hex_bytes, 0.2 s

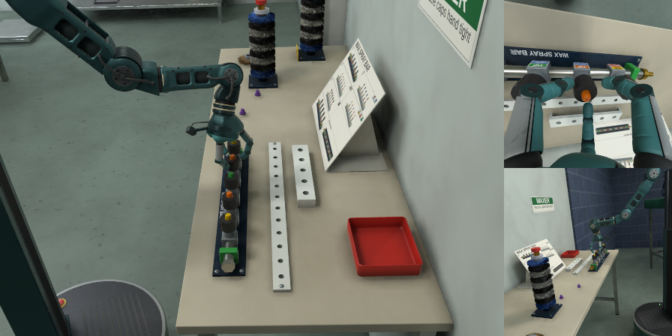R -85 782 1157, 9 98 19, 40 -21 89, 50, tips 0 -33 152, 29 17 152, -28 16 152. Base. Camera 895, -2 58 81, 100 3 0

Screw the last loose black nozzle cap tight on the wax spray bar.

8018007F48089172FCAAA800800800800800800800800800800800800
